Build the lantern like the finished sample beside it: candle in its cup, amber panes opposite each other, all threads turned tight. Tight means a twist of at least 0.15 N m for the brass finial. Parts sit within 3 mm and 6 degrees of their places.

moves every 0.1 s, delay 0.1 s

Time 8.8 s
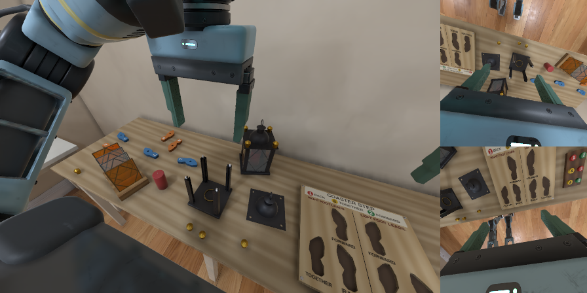C540 R595548282500600500592501461110e612487207 L492535301500600501408500539080e422513319 E523540

L468542527e450510490
L466546529e455521492
L466547529e460531494
L466547529e462533492
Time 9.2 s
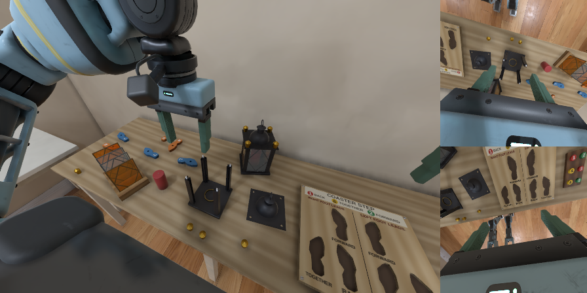C540 R595549282500600501592501461110e613487207 L477556314500600501408500539072e403522316 E523540

L466546529e465530489
L466546529e468527487
L466547529
L467547529
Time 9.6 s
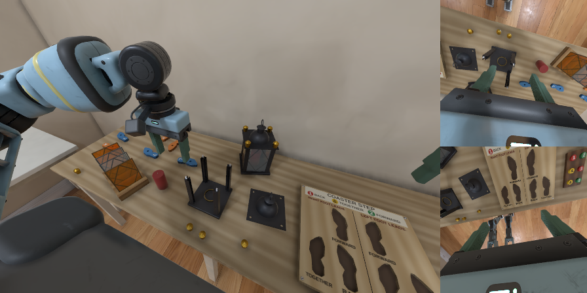C540 R595548282500600500592501461110e612487207 L463576327501600500408500539072e388533310 E523540

L467546530
L466547530500500501500
L466546529
L466546528
